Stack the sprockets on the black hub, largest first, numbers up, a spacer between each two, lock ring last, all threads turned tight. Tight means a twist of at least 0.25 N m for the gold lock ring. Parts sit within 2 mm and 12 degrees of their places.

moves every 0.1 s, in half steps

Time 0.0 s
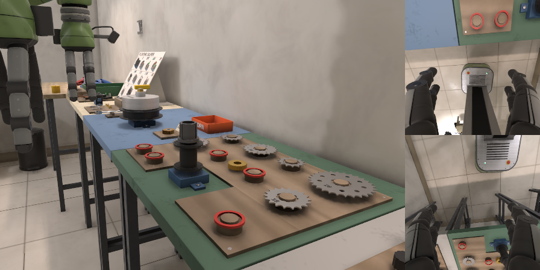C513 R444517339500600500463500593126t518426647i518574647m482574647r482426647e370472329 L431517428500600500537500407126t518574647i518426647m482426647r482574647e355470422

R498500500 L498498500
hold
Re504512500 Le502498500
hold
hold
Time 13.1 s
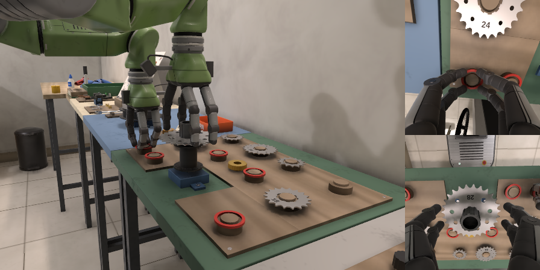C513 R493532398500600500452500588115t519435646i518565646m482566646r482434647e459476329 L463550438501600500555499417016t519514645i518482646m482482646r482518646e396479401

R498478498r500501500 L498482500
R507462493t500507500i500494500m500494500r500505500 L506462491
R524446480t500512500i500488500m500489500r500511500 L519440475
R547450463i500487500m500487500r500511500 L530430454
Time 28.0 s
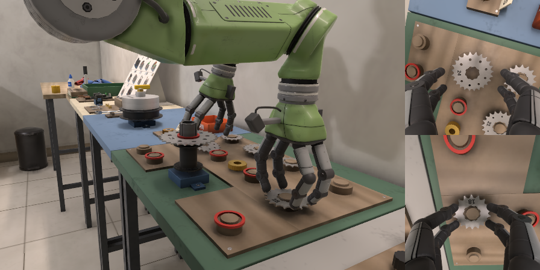C513 R537550368500600500453500588052t519467646i518534646m482533646r482466647e470481329 L504544447476597510572511569103t519559647i518441647m482441647r482560647e445477418

L496510501
L491522503
L489528502500500502500
L491526503t500496500i500503500m500502500r500498500
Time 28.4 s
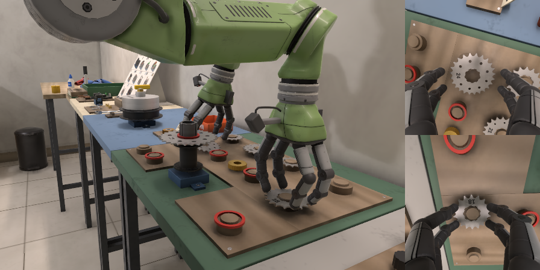C513 R537550368500600500453500588052t519467646i518534646m482533646r482466647e470481329 L503548447476596510572511569103t519559647i518441647m482441647r482560647e444477419

L493520503t500490500i500508500m500508500r500493500
L494512501t500488500i500512500m500511500r500489500
Lt500491500i500512500m500511500r500489500
Lt500495500i500511500m500511500r500489500
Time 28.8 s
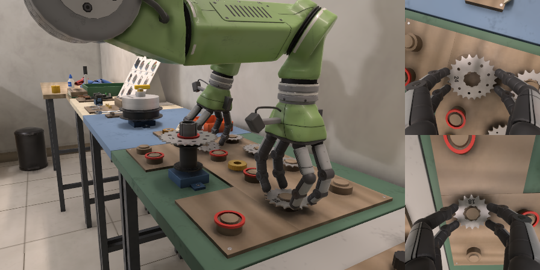C513 R537550368500600500453500588052t519467646i518534646m482533646r482466647e470481329 L502551448475596510572511569081t519548647i518451647m482450647r482550647e444478419

Lt500509500i500505500m500499500r500501500
L496502499t500507500i500501500m500501500r500500499
Lt500500501i500507500m500507500r500493500
Lt500490500i500514499m500515499r500485499
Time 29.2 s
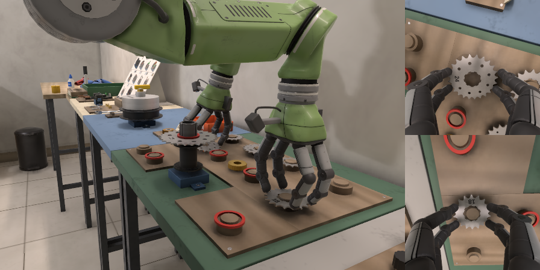C513 R537550368500600500453500588052t519467646i518534646m482533646r482466647e470481329 L502550448476596510572511569083t519553647i518454647m482454647r482548646e444478419

Lt500487500i500519498m500518498r500481499
hold
L498498500
L498492500
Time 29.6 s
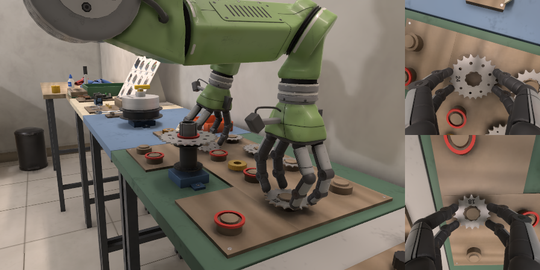C513 R537550368500600500453500588052t519467646i518534646m482533646r482466647e470481329 L502550448475596510572511569073t519545647i518456647m482456646r482548647e444478419

L498484500
L498480500
L498482500
L498484500
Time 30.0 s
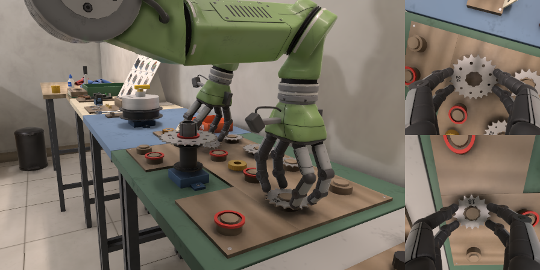C513 R537550368500600500453500588052t519467646i518534646m482533646r482466647e470481329 L502548448476596510572511569073t519546647i518457647m482456646r482548647e444478418

hold
hold
hold
L498486500498502498500
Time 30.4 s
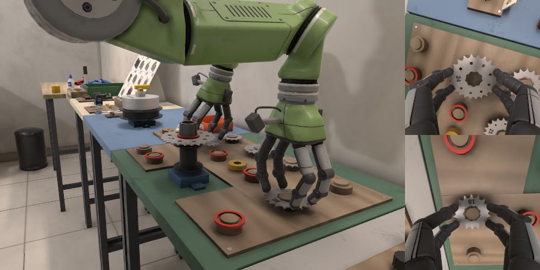C513 R537550368500600500453500588052t519467646i518534646m482533646r482466647e470481329 L502546448475596510572511569073t519546647i518457647m482456646r482548647e444477418

L496468497497504495500
L494446485497508493500
L491428470495510493500
L487424443495510491500
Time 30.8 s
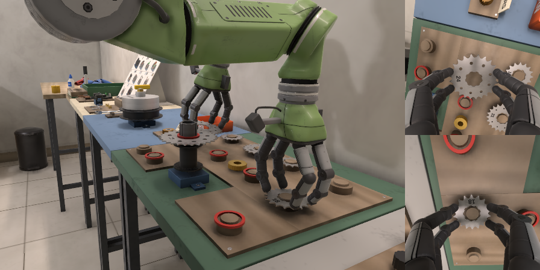C513 R537550368500600500453500588052t519467646i518534646m482533646r482466647e470481329 L501536445480598508576510565073t519546647i518457647m482456646r482548647e439477417

L485432422495508491500
L482448406495508493500
L481458399493510493500
L479466397493510493500
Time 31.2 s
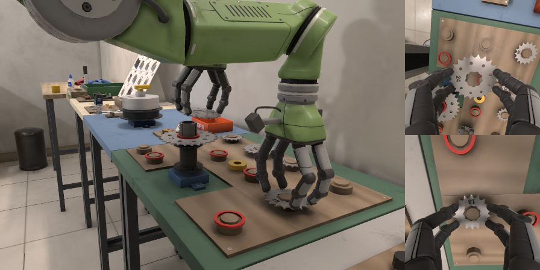C513 R537550368500600500453500588052t519467646i518534646m482533646r482466647e470481329 L498524426488599507580506559073t519546647i518457647m482456646r482548647e431476411

L479470397493510493500
Re502502500 L479476399493510493500e467492480
L482482406493510491500
L483496420493508491500
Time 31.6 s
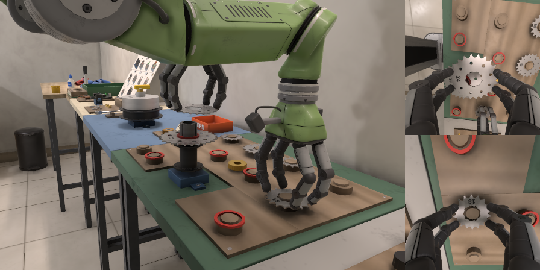C513 R537550368500600500453500588052t519467646i518534646m482533646r482466647e470481329 L495519406495600504585502553073t519546647i518457647m482456646r482548647e423475406

L486508441493508493500
R498500500 L491516468495508495500
L496516487497506495500
L498510498
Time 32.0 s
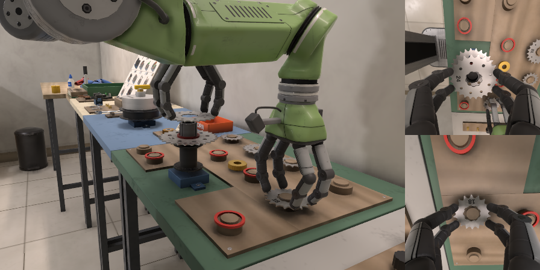C513 R537550368500600500453500588052t519467646i518534646m482533646r482466647e470481329 L493522397499600501588500548073t519546647i518457647m482456646r482548647e419478406

hold
L498500500498500500500
hold
hold
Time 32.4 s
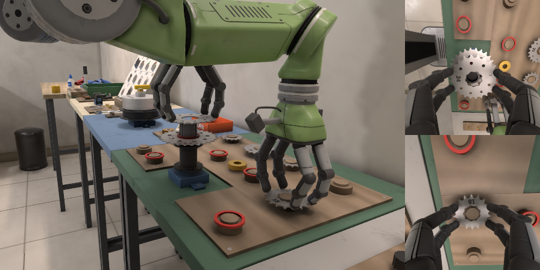C513 R537550368500600500453500588052t519467646i518534646m482533646r482466647e470481329 L493522397500600500588500548073t519546647i518457647m482456646r482548647e419479406

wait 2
L494500499
L492500501
L492502501
L496504499
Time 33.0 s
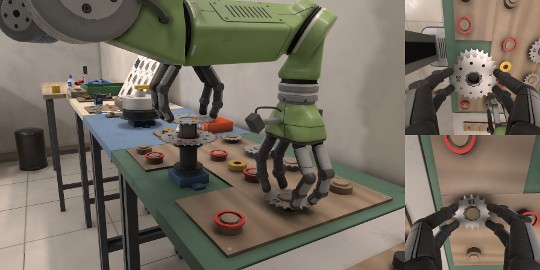C513 R537550368500600500453500588052t519467646i518534646m482533646r482466647e470481329 L493523397500600500588500548073t519546647i518457647m482456646r482548647e418479406

L498506500
L498506500
L498508500
L498506500
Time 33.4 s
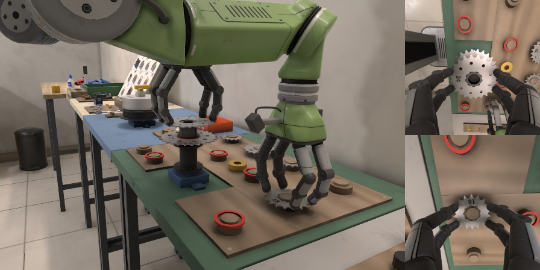C513 R537550368500600500453500588052t519467646i518534646m482533646r482466647e470481329 L493524397500600500588500548073t519546647i518457647m482456646r482548647e418480406

L498506500
hold
hold
hold
L498502500
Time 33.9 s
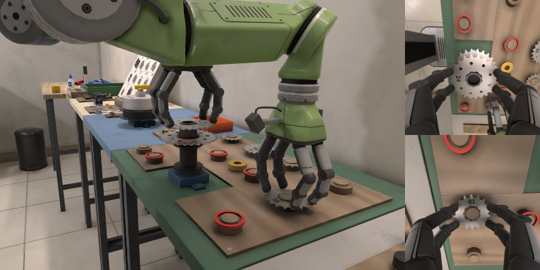C513 R537550368500600500453500588052t519467646i518534646m482533646r482466647e470481329 L493525397500600500588500548073t519546647i518457647m482457646r482548647e418480406

L498510500
L498516500
L498516500
L498514500
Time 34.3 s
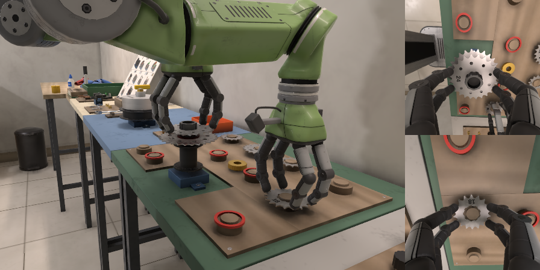C513 R537550368500600500453500588052t519467646i518534646m482533646r482466647e470481329 L493528397500600500588500548073t519546647i518457647m482457646r482549647e418481406

L498512500m500515499
L498508500t500499500i500509500m500509500r500487500
L498504500t500505500i500497501m500497501r500499501
Lt500510500i500488500m500488500r500507500
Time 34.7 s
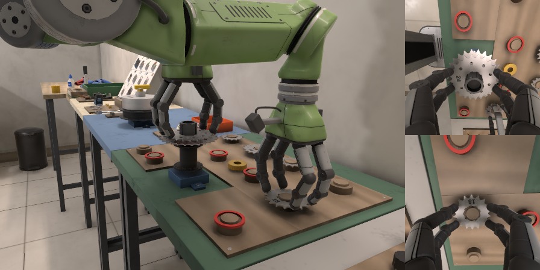C513 R537550368500600500453500588052t519467646i518534646m482533646r482466647e470481329 L493530397500600500588500548073t519546647i518457647m482457647r482549647e417482406

Lt500511500i500486500m500486500r500508500
Lt500507499i500488499r500509499
Lt500502499i500495499m500496499r500504499
L498496500
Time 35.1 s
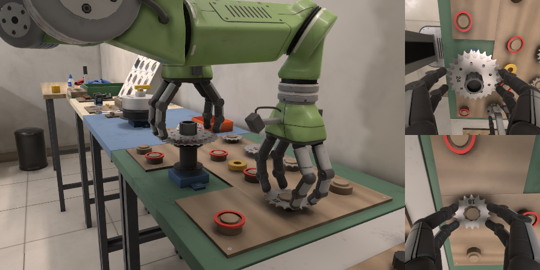C513 R537550368500600500453500588052t519467646i518534646m482533646r482466647e470481329 L493530397500600500588500548097t519557646i518443647m482444647r482557647e417482406

L498488502r500499500
L493478507t500493500i500503500m500502500r500497500
L476478524t500488500i500509500m500508500r500491500
L457484547t500489500i500513500m500513500r500488500
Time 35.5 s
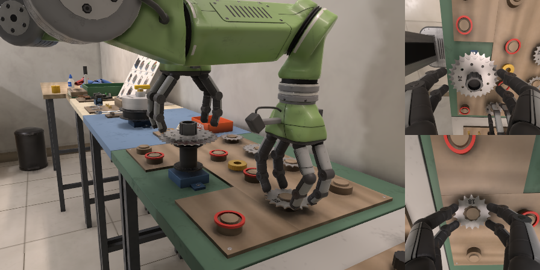C513 R537550368500600500453500588052t519467646i518534646m482533646r482466647e470481329 L491527399500600500588500548088t519550646i518446646m482446646r482554646e415481406

L440494567t500493500i500513500m500512500r500487500
L431506580i500513500m500512500r500487500
L434530574t500497500i500512500m500512500r500488500
L445552560502500500500t500496500i500511500m500512500r500489500
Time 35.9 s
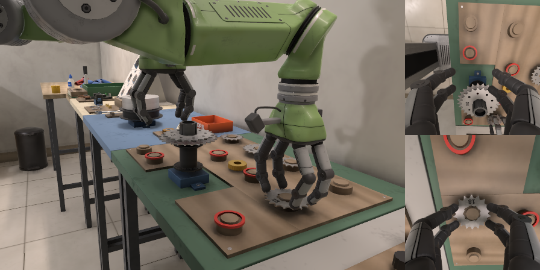C513 R536550368500600500453500588052t519467646i518534646m482533646r482466647e470481329 L478529414500600499588500548065t519543646i518462646m482461646r482538646e402481407

L465564539t500493500i500505500m500505500r500495500
L482562519t500489500i500504500m500504500r500496500
L493546507t500497500i500505499m500505499r500495499
L496528501t500499500i500502500m500502500r500498500
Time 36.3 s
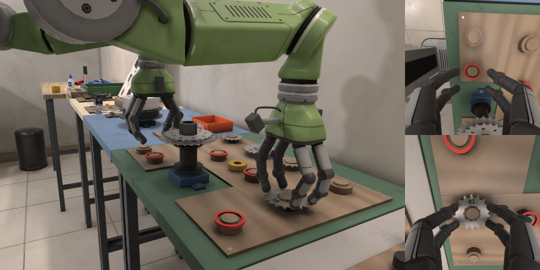C513 R537550368500600500453500588052t519467646i518534646m482533646r482466647e470481329 L473540420500600499588500548050t519534646i518468646m482468646r482532646e397483405

Lt499500500
L498502500t500494499i500505499m500505499r500495499
Lt500498500i500499500m500499500r500501500
Lt500499500i500502500m500502500r500498500
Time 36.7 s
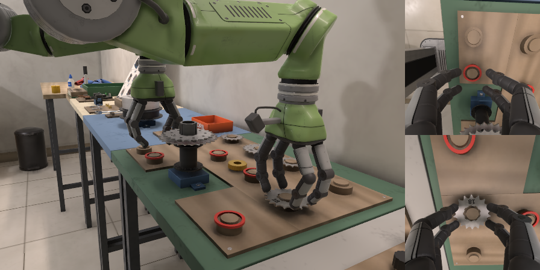C513 R537550368500600500453500588052t519467646i518534646m482533646r482466647e470481329 L473543420500600500588500548044t518531646i518472646m482471646r482529646e397483405

Lt500500501i500497501m500497501r500503501
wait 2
Lt500499500
L498500498
L498510500
L498522500
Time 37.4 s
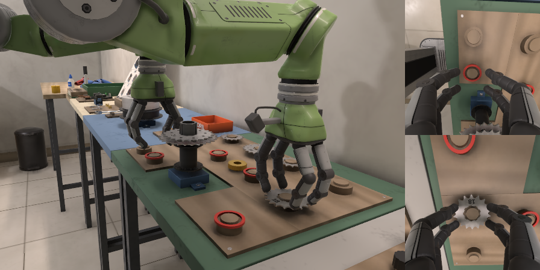C513 R537550368500600500453500588052t519467646i518534646m482533646r482466647e470481329 L473543420500600500588500548045t518531647i518470647m482469647r482531647e397484405

L498530500
L498530500t500497500i500503500m500503500r500497500
L498520500t500491500i500508500m500509500r500491500
L498512500t500488500i500512500m500512500r500488500
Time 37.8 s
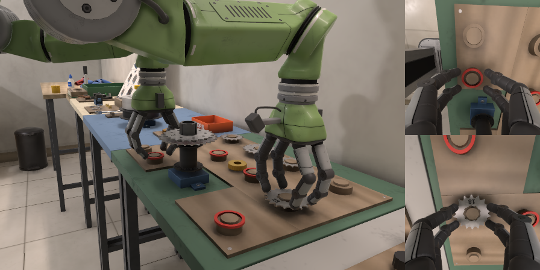C513 R537550368500600500453500588052t519467646i518534646m482533646r482466647e470481329 L473549420500600500588500548039t518527647i518472647m482472647r482528647e397485405

Lt500488500i500512500m500512500r500488500
Lt500498499i500504499m500504499r500496499
Lt500495498i500508497m500508497r500492497
Lt500493498i500510497m500510497r500490497
